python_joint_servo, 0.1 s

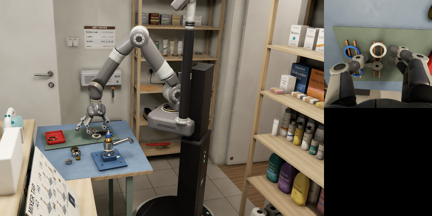R joints -42 29 -19 120 4 37 -43, 487 197 60, 4 -1 -100, 68 74 2, 53, tips 0 -40 176, 30 38 178, 0 37 178, -30 111 168. Torso joints 773. Base. Camera -563 1661 834, 37 -87 -33, -91 -40 5
arm.servo_j([-0.729, 0.498, -0.325, 2.088, 0.074, 0.647, -0.752])
arm.gripper.move(0.053)
arm.move_thumb(0.000, -0.040, 0.176)
arm.move_index(0.030, 0.038, 0.178)
arm.move_middle(0.000, 0.037, 0.178)
arm.move_ring(-0.030, 0.111, 0.168)
torso.move(0.773)
base.move(0.000, 0.000, 0.000)

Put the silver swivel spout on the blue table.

arm.servo_j([-0.857, 0.409, -0.394, 2.107, 0.016, 0.744, -0.568])
arm.gripper.move(0.059)
arm.move_thumb(0.000, -0.043, 0.176)
arm.move_index(0.030, 0.041, 0.178)
arm.move_middle(0.000, 0.041, 0.178)
arm.move_ring(-0.030, 0.120, 0.161)
